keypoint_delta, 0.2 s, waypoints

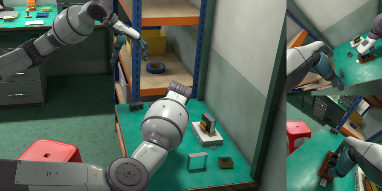R 93 792 1190, -1 100 0, -19 0 98, 39, tips 22 17 153, 21 98 155, 8 55 79. L -49 539 1340, 0 100 0, -94 0 -35, 119, tips 22 14 152, 30 -130 154, 6 -130 154. Camera 841, 1 47 88, 100 -2 0

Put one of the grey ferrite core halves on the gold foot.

R500503500497500515503500485t501511499i501490499m500500500 L500500500
